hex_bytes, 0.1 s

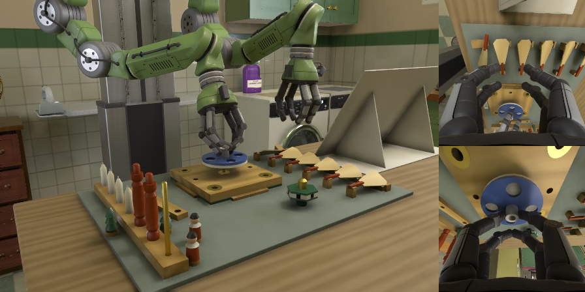R 15 210 783, 21 90 -38, 88 0 48, 14, tips 18 -14 145, 18 16 145, -18 5 142, -18 -5 142. L 201 165 920, -6 100 -4, 54 0 -84, 38, tips 18 27 147, 18 -27 147, -18 -27 147, -18 27 147. Base. Camera 309, 0 25 97, 100 1 0

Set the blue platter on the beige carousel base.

813804825800800800FFF800800800800800800800800800800800800800800800800800800B2C800800800800800800800800800800800800800800800
